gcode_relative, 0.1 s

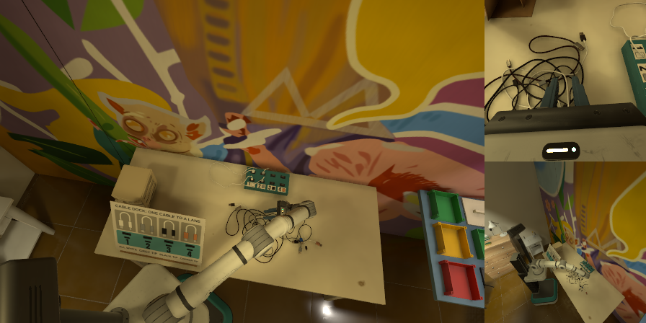R 663 -35 813, -41 65 -64, 84 55 2, 22. Base. Camera 173 -166 2194, 41 26 -87, 62 -78 6

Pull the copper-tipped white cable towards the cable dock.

G91 G1 X-0.4 Y0.7 Z0.2 A0.0 B0.5 C-0.1 S22.3
